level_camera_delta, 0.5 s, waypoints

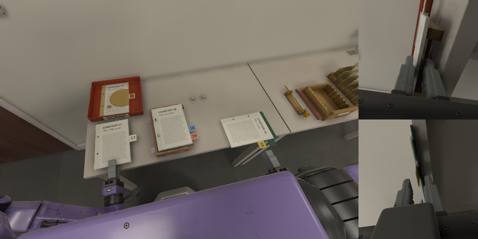R 387 680 212, -22 0 98, 0 100 0, 22. L -272 658 165, -22 0 98, 0 100 0, 18. Base. Head -12 60. Camera 685, 0 87 50, 100 0 0

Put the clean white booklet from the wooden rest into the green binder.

R500500500500500500500 L500499500502500500482 B500500500
